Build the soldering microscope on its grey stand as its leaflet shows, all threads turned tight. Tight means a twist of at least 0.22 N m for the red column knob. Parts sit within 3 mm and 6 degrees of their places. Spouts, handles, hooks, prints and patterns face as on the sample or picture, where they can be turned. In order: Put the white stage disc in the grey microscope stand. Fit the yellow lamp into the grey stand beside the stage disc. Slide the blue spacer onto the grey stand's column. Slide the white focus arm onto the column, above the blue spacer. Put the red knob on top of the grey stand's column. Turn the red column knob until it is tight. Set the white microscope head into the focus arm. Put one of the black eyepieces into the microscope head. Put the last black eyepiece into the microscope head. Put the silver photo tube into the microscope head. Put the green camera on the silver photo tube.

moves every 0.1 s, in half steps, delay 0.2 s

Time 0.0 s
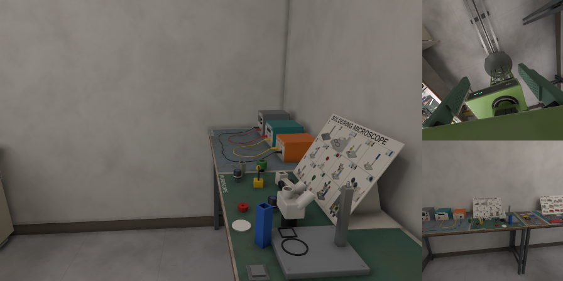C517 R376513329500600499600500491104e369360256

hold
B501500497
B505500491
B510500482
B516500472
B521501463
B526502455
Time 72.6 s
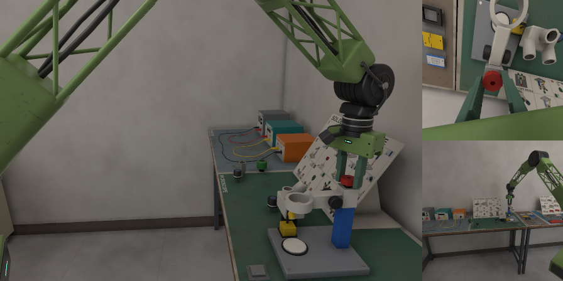C517 R584581400500600500450500586035e492454369

R500500500500476500500
R500500500500452500500
R500500500500430500500
R500500500500420500500
R500500500500418500500
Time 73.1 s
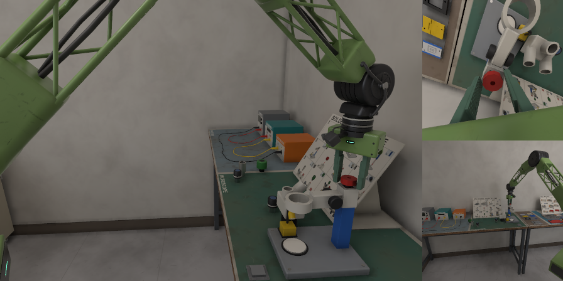C517 R584581400500600500429500570045e492454369

R500500500500418500500
R500500500500418500500
R500500500500418500500
R500500500500418500500
R500500500500418500500
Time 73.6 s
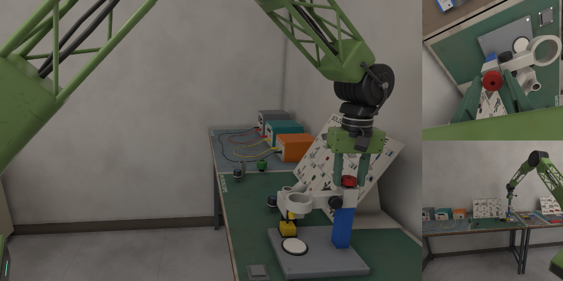C517 R584581400500600500400500499045e492454369

R500500500500418500500
R500500500500418500500
R500500500500418500500
R500500500500418500500
R500500500502418501500
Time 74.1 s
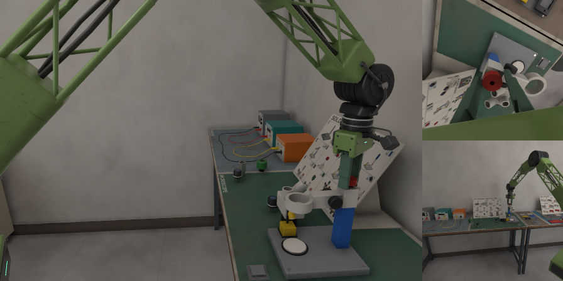C517 R584581400500600500430500429045e492454369

R500500500502418501500
R500500500500418500500
R499500502501418498500
R500500500501418498500
R501500498500418500500
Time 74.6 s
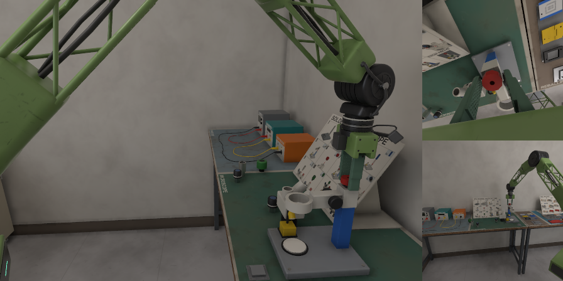C517 R584581400500600500500500400045e492454368

R500500500498418499500
R500500500500418500500
R497500501500418500500
R500502500500418500500
R500500500500418500500
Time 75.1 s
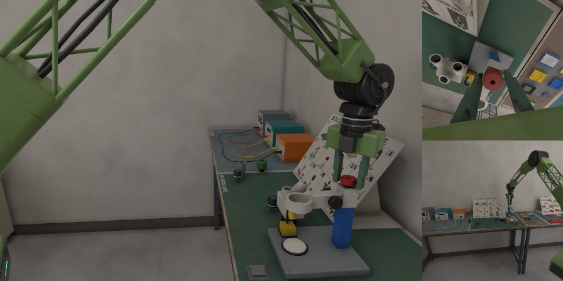C517 R584580400500600501571501429045e492453368

R501500498500420500500
R500500500500418500500
R499500502501418498500
R500500500501418498500
R500500500500418500500
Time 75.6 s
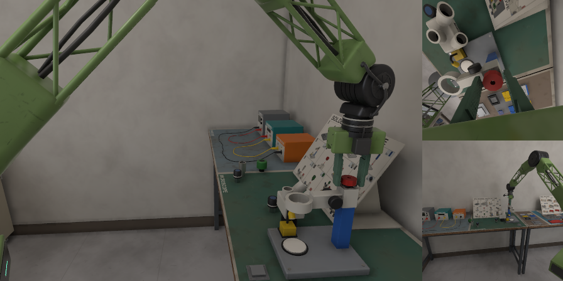C517 R584581400500600501600500499045e492454368

R500500500500418500500
R500500500500418500500
R500498500498418499500
R500500500498418499500
R500500500500418500500
